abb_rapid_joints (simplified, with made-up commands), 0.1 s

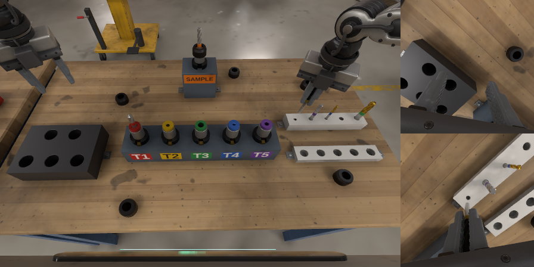R joints 97 51 -115 91 -86 70 -113, 477 -293 119, 0 0 -100, -48 -87 0, 7. L joints 89 60 -94 86 -90 85 -124, 484 363 172, 0 0 -100, 50 -87 0, 58. Torso joints 478. Base. Head 0 57. Camera 110 0 517, 54 0 -84, 0 -100 0
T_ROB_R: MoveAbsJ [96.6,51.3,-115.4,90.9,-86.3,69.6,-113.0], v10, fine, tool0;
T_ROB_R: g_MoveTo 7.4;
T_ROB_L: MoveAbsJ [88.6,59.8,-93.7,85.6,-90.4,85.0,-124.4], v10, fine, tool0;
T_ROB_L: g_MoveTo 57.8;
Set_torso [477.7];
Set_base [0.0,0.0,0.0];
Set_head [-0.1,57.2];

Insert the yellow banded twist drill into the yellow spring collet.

T_ROB_R: MoveAbsJ [101.2,51.2,-113.0,94.3,-84.1,75.6,-110.1], v300, fine, tool0;
T_ROB_R: g_MoveTo 0.4;
T_ROB_L: MoveAbsJ [88.5,59.8,-93.8,85.5,-90.4,84.9,-124.5], v10, fine, tool0;
Set_base [-0.2,0.0,0.0];
Set_head [0.0,57.1];
